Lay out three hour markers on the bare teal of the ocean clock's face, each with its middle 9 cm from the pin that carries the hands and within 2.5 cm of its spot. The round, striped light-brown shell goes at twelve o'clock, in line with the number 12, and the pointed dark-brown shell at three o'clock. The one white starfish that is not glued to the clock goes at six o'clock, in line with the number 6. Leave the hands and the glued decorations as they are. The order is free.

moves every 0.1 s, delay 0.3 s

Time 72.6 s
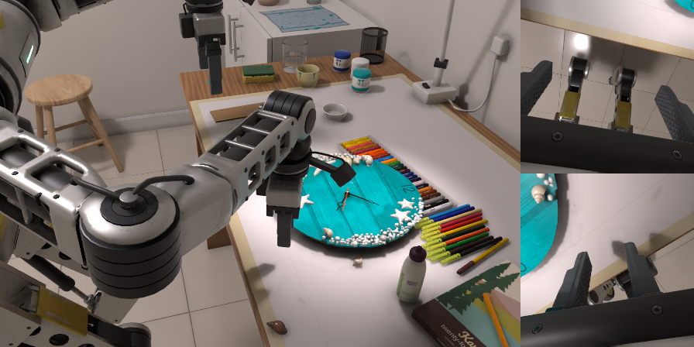C535 R507632390500600500482500402036e467575330 L474593458499600500526500404110e439554518

R496505460500509501500
R497504472500507500500
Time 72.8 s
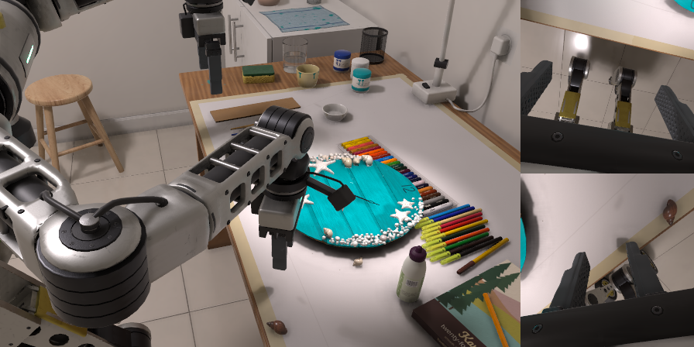C535 R506632378501600500473500404040e461575322 L474593458499600500526500404110e439554518

R498502486
hold
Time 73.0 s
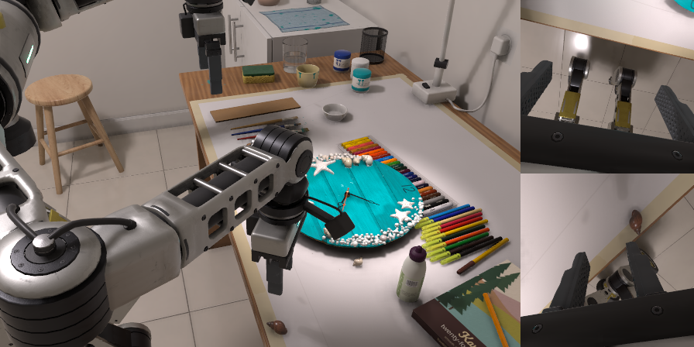C535 R505633368500600500465500406040e455574315 L474592458499600500526500404110e439554518

R500500500
hold
